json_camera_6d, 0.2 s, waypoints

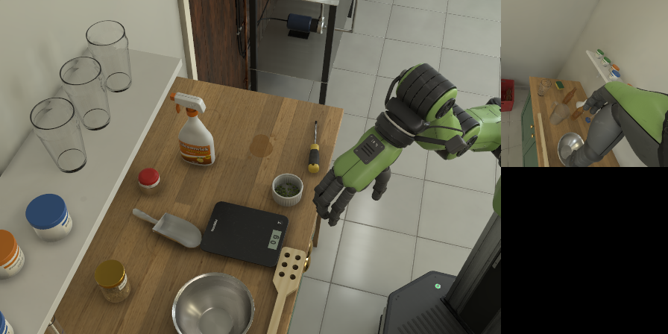R 172 64 978, -4 64 77, -85 38 -36, 81, tips 15 -1 124, 21 94 126, 4 96 125, -12 96 122. Camera 1434, -1 -61 -79
{"arm": {"position": [0.172, 0.064, 0.978], "rotation": [0.518, 0.668, -0.535, -0.855, 0.377, -0.357], "gripper": 0.081, "thumb": [0.015, -0.001, 0.124], "index": [0.021, 0.094, 0.126], "middle": [0.004, 0.096, 0.125], "ring": [-0.012, 0.096, 0.122]}}

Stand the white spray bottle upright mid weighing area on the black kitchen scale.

{"arm": {"position": [0.131, 0.051, 1.002], "rotation": [0.555, 0.656, -0.512, -0.821, 0.335, -0.462], "gripper": 0.067, "thumb": [0.015, 0.011, 0.125], "index": [0.021, 0.089, 0.127], "middle": [0.004, 0.093, 0.125], "ring": [-0.012, 0.089, 0.122]}}
